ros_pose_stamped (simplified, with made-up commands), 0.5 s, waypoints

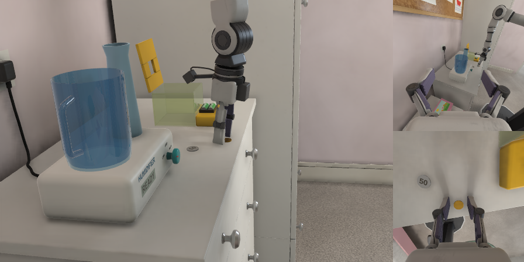R 473 -305 816, 14 -3 -99, -17 -98 0, 39. L 520 368 1174, 36 -93 -8, -93 -37 4, 96. Camera 318 572 1143, 23 -92 -33, -97 -22 -6
right_pose: {position: {x: 0.4727, y: -0.3050, z: 0.8159}, orientation: {x: 0.994, y: -0.087, z: 0.070, w: 0.007}}
right_gripper: {position: 0.0387}
left_pose: {position: {x: 0.5201, y: 0.3677, z: 1.1744}, orientation: {x: 0.615, y: -0.402, z: 0.553, w: 0.393}}
left_gripper: {position: 0.0960}

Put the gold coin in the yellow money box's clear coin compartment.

right_pose: {position: {x: 0.4723, y: -0.3041, z: 0.8132}, orientation: {x: 0.994, y: -0.086, z: 0.068, w: 0.007}}
right_gripper: {position: 0.0270}
left_pose: {position: {x: 0.5192, y: 0.3686, z: 1.1746}, orientation: {x: 0.614, y: -0.402, z: 0.553, w: 0.393}}
